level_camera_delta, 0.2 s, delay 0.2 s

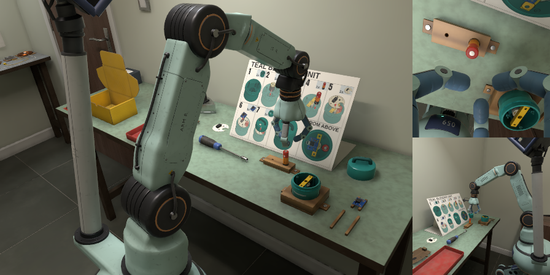R 197 570 923, -1 100 1, 57 1 -82, 27, tips 0 -22 133, 19 11 133, -19 11 132. Base. Camera 687, -5 50 87, 99 10 0

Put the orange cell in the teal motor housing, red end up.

R497528525500477499499t500500500i500500499m500500500 B500500500
